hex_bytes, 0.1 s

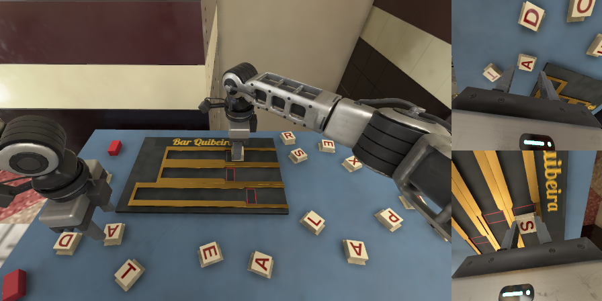R 32 425 415, 0 100 0, 1 0 100, 33. L -245 398 192, 0 100 0, -9 0 100, 48. Base. Head 0 46. Camera 467, 0 72 70, 100 0 0

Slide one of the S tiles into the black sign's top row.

8108007FD800800800CD48008008008008008008FD800800800800800
